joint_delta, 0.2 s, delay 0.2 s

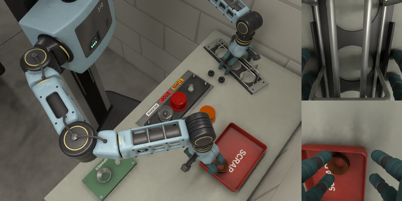R joints 84 40 -81 74 -102 84 52, 612 -243 85, 19 1 -98, -94 31 -18, 50, tips 19 -33 131, 19 33 131, -19 33 131, -19 -33 131. L joints 84 31 -94 60 89 -82 86, 598 232 15, 0 0 -100, -55 -84 0, 107, tips 19 62 131, 19 -62 131, -19 -62 131, -19 62 131. Torso joints 679. Base. Camera 596 -530 927, -24 44 -87, 91 40 -5

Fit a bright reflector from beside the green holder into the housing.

R471736517780544539542501t500499500i500501500m500500500r500500500 L500499500499500500500501t500500500i500500500m500500500r500499500 B500500500
